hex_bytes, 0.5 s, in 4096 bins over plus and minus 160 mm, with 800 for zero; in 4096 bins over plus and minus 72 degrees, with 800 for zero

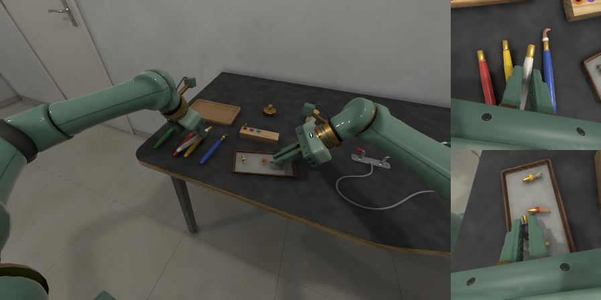R 149 373 347, -71 70 7, 9 0 100, 9. L -77 360 452, 38 86 35, 72 -4 -69, 12. Camera 414, 0 70 72, 100 0 0

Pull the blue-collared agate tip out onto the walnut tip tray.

7F87FF808800800800FFE7593F181D91B756674FF9
